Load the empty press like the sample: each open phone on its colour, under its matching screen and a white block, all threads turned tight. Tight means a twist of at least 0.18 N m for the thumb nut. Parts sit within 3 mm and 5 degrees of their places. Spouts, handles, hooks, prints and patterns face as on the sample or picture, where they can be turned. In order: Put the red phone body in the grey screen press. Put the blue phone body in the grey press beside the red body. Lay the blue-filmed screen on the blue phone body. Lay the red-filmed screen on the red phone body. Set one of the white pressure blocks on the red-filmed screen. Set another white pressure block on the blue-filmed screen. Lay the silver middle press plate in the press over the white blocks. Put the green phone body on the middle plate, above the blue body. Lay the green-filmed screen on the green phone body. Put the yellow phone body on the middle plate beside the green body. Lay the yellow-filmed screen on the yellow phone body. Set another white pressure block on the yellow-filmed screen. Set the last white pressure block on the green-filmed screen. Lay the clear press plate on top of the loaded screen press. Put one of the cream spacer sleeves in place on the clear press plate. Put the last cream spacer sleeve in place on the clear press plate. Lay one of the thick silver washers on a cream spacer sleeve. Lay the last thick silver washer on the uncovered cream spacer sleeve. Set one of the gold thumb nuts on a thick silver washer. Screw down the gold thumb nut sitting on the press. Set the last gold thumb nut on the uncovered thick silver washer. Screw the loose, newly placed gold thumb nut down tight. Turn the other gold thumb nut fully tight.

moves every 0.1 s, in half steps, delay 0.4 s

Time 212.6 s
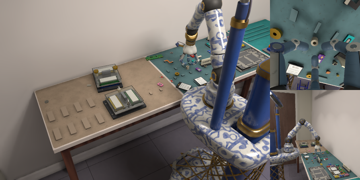C540 R582751613501600499592500540032t500476632i521512633m480512633e589629558

R496520500
R496532500
R497538499
R498532501
R500520500
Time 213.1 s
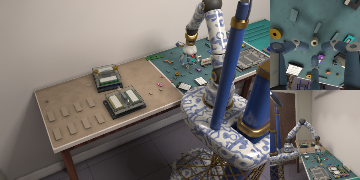C540 R581753613500600500592500540032t500476632i521512633m480512633e589630560

R500510500
R500502500
hold
hold
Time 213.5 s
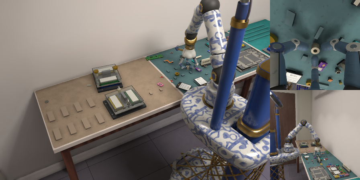C540 R581760613500600499592500540032t500476632i521512633m480512633e588634564

Rt500503500i497499500m502499500
Rt500509500i493496500m507496500
Rt500504500i496498500m504498500
Rt500502499i497498498m504498498
Rt500499500i498499500m502499500
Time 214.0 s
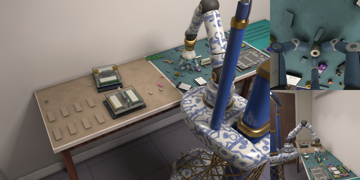C540 R581761613500600500592500540031t500477632i520512633m480512633e588634564

Rt500503500i496497500m504498500
Ri497498501
Rt500504500i496497500m504498500
Rt500500499i499499499m501499499
Rt500502498i496498497m504498497
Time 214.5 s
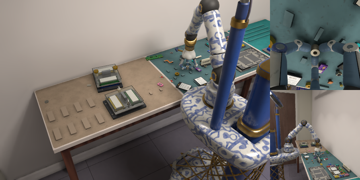C540 R581761613500600500592500540020t500481632i515509632m485509632e588634564

R500500500i495498496m505497496
R500492500m504498497
R500482500
R495462496500498500500i496498498
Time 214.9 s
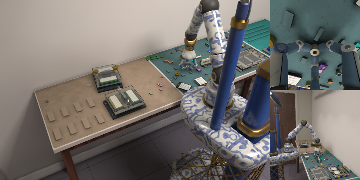C540 R581761613500600500592500540016t500483633i514508633m486508633e588634564

R487442489500496500500
R463428470500490500500
R441424452498482501500
R421434438498476501500
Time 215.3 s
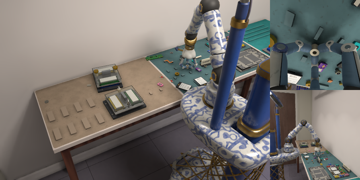C540 R581758613500600499592500540015t500483632i513507632m487507632e588632561

R414448428500474500500
R410460425500474500500
R405468419498472501500
R407476418498472501500
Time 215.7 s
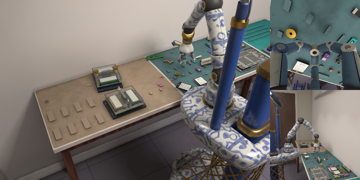C540 R571742605500600500587500549015t500483632i513507632m487507632e587623546

R407480416498470501500
R409484415497470499500
R408486413498472501500
R411490414498472501500
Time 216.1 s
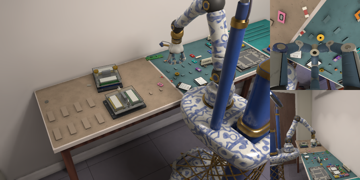C540 R550734588500600500575500567015t500483632i513507632m487507632e584618535

R413492413498472501500
R411494409498470501500e474508494
R414494407498470501500e469510496
R414496407499470503500
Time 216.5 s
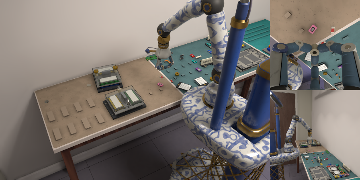C540 R531730569500600500558500581015t500483632i513507632m487507632e580618529

R416500406499472503500
R418502406498472501500
R420502405498470501500
R425504411500472500500
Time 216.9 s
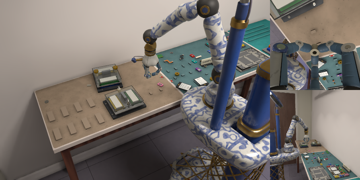C540 R511729549501600500538500592015t500483632i513507632m487507632e573620527

R434506419501476502500
R452506444499484503500
R472504465498490501500
R487502484
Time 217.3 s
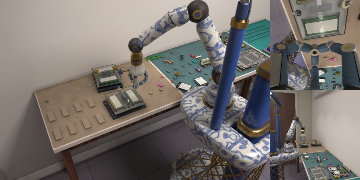C540 R493729528501600500516500599015t500483632i513507632m487507632e560625524

R495502496499498503500
R501500502
hold
hold
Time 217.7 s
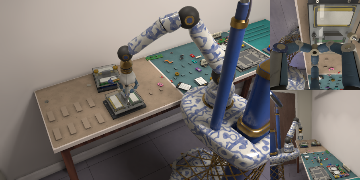C540 R484731516501600500505500600015t500483632i513507632m487507632e554629523

hold
R503514501
R503526501
R503530501
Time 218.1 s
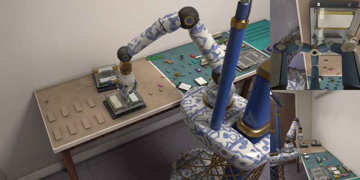C540 R484731516500600500505500600015t500483632i513507632m487507632e555628523

R503526501i497497498
R503524501
R500526500
R500534500
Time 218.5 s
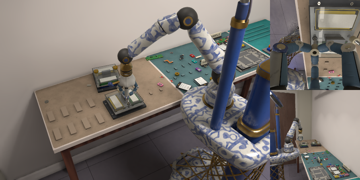C540 R484735517500600500505500600015t500483632i513507632m487507632e553630523

R500544500
R500536500
R500522500
hold
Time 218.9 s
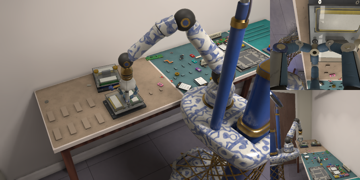C540 R485742517500600500505500600015t500483632i514507632m487507632e550632523

R503502501
hold
R500502500499500498500
hold
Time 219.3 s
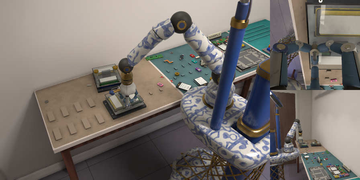C540 R484747517500600500505500600015t500483632i514507632m487507631e548634524

hold
Rt500503499i496498498m503499499
Rt500501499i498499499m502499500
R500500500500502500500t500501500i499500500m501500500
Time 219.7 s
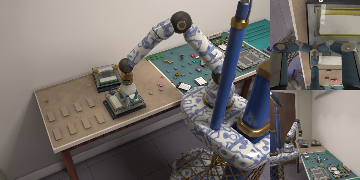C540 R485747517500600500505500600015t500483632i513507632m487507631e548634524

R500500500500504500500t500499500i501500500m499500500
R500502500500506500500t500498500i501501500m498501500
R500498500t500497500i502501500
R500490500500496500500t500497500i503501500m497502500e506498508
R501474502500494500500t500493500i508505500m493504500
R501454502t500494501
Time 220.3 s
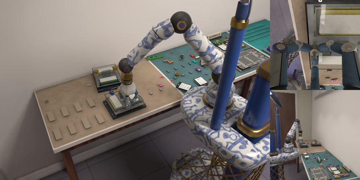C540 R484747517500600500508500600017t500482632i514507632m486508632e548634524

R506446511500498500500i505504501m494503501
R517452532m497502501
R530462561500496500500
R544470587500494500500
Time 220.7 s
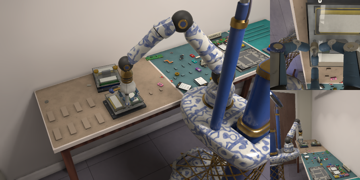C540 R485742517500600500505500600030t500476632i520511632m481511632e550632524

R553478603499494498500
R556484609501494497500
R557488610502494499500
R558492612500494500500
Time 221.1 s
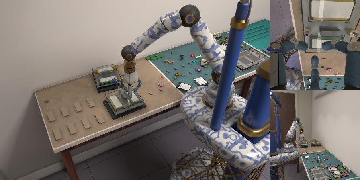C540 R491733529500600500502500600035t500474633i522512633m478512632e560626528

R558496612500494500500
R555496611502494499500
R557498610502494499500
R559500611501494497500
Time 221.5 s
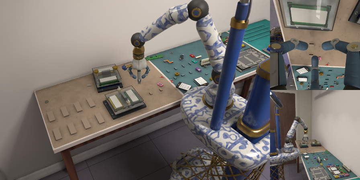C540 R503730553500600499497501600035t500474633i522512633m478512632e569624534

R557502610501494497500
R557504610502494499500e520516550
R557506610503494501500
R558508609502494499500
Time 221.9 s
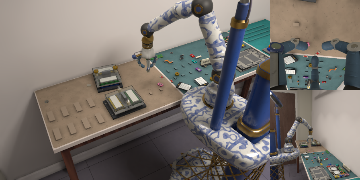C540 R516730578500600499493501600035t500474633i522512633m478513632e574624542

R557512608502494499500
R557514610502494499500
R556514609502494499500
R555518607502496499500
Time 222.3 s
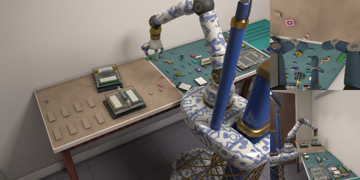C540 R528731602501600499488501599035t500474633i522512633m478513632e579629553

R555522607503496501500
R557526608501494502500
R556532604500494500500
R553540603502494499500
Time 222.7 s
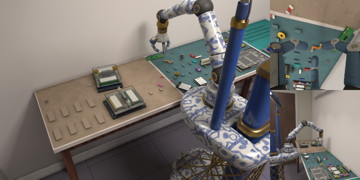C540 R541734627501600499484501599035t500474633i522512633m478513632e582638566

R549550596504494498500
R542560582503496501500
R529560559503498501500
R514550531
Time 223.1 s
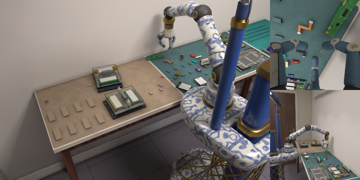C540 R553741650501600498479502598035t500474633i522512633m478513632e585655580

R504532512
R499512503
R498502501
hold
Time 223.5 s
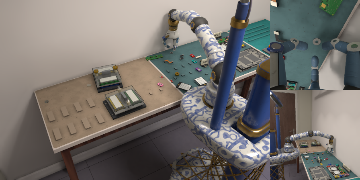C540 R560754663501600499477502597035t500474633i522512633m478513632e585674589

hold
hold
R497508499500498500500
R496518500
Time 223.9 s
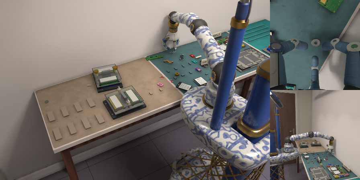C540 R560756664501600499477501597035t500474633i522512633m478513632e585675589

R496524500
R497526499
R499522498
R500516500
hold
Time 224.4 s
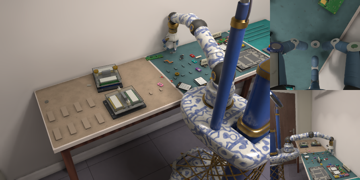C540 R560758664501600499476501597035t500474633i522512633m478513632e585677590

hold
hold
Rt500507500i495498500m505497500
Rt500512500i490495500m510495500
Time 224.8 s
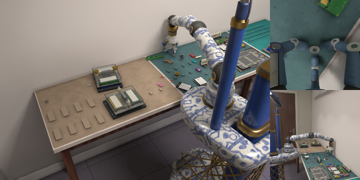C540 R559762664501600499476501597035t500474633i522512632m478513632e584679590

Rt500502499i498499499m502499499
Rt500503498i496498497m504498497
R500496500t500502498i496498497m503498497
R500488500
R498472496501498502500t500499501i501500502m499500502
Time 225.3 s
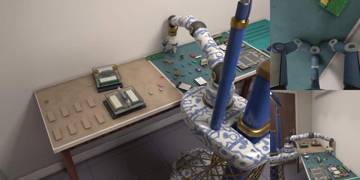C540 R559762664501600499476501597020t500483633i516509632m484509633e584679590

R494452492t500502502i499499503m501499503
R482434475500494500500t500503502i499499503m502499503
R479450473499492498500t500500501i500500501m500500501
R490480485t500503498i496498497m504498497
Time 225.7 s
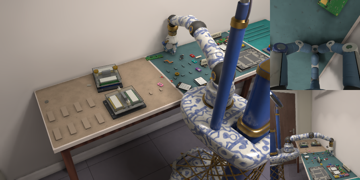C540 R559759664500600500476500597016t500484631i513508630m486508630e585676589

Rt500501499i498499499m502499499
Rt500504499i496498498m505497498
Rt500503499i497498498m504498498
Rt500502499
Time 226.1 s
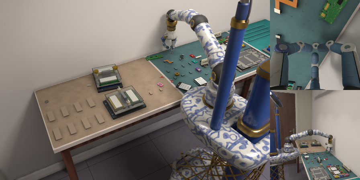C540 R556750659501600500472500596014t500485632i513507632m487507632e584667586

R506500506500502500500t500497500i502501500m498501500
R510500515500504500500t500490501i508505502m491505502
R516512521500506500500t500486502i513507503m487508503
R516526521500506500500i511506502m488507502
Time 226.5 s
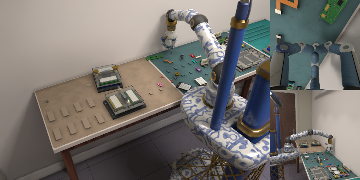C540 R556750659501600500472501596005t500489631i509505630m492505630e584667586

R510526515i507504501m493504501
R504520507
R501512502
hold
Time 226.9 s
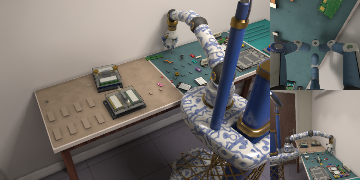C540 R559753663501600499476501597029t500476633i519511632m481511632e585673589

hold
hold
R501514497501502502500
R501530497
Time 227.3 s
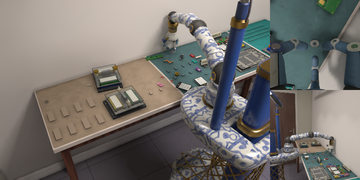C540 R560756664501600499476501597035t500474633i522513632m478513633e584676589

R500530500
R500526500
R500514500
hold
hold
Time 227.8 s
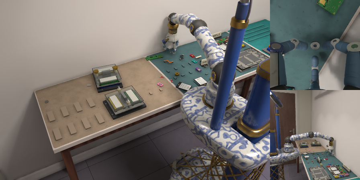C540 R560760664500600500477500597035t500474633i522513632m478513633e585677590

Rt500507500i495497500m505497500
Rt500512500i490495500m509494500
Rt500504500i497498500m503498500
Rt500502499i497499498m503498498
Rt500502498i497498497m504498497
